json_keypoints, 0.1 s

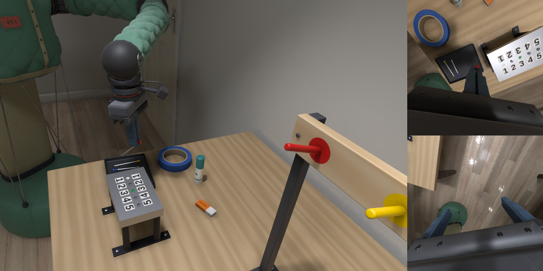R 626 -574 320, 0 0 -100, 0 -100 0, 110. L 900 -209 171, 9 2 -100, 29 -96 1, 2. Camera 1335 -668 583, -39 76 -53, 86 50 9
{"right": {"points": [626.1, -574.2, 439.9, 625.8, -509.0, 320.0, 625.8, -639.0, 319.8]}, "left": {"points": [888.8, -212.0, 290.9, 903.4, -220.0, 171.5, 896.8, -198.6, 171.4]}}

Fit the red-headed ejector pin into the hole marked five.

{"right": {"points": [626.7, -573.1, 439.8, 626.7, -508.0, 319.8, 626.6, -638.0, 319.7]}, "left": {"points": [878.0, -237.9, 306.0, 922.0, -245.0, 194.1, 919.9, -224.7, 193.9]}}
